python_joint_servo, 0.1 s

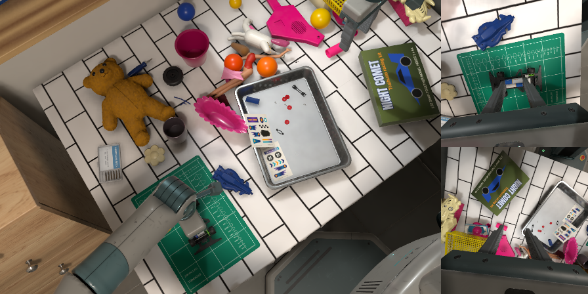R joints 94 65 -73 111 99 -108 48, 523 -399 211, 0 0 -100, 0 100 0, 60. L joints 104 39 -116 122 -90 70 -21, 505 178 33, 0 0 -100, -98 20 0, 49. Torso joints 564. Camera 277 180 1099, 28 -17 -94, -68 -73 -7
right.servo_j([1.637, 1.128, -1.280, 1.935, 1.724, -1.883, 0.833])
right.gripper.move(0.060)
left.servo_j([1.809, 0.679, -2.019, 2.125, -1.572, 1.220, -0.364])
left.gripper.move(0.049)
torso.move(0.564)

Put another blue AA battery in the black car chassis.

left.servo_j([1.809, 0.680, -2.019, 2.125, -1.571, 1.221, -0.365])
left.gripper.move(0.064)
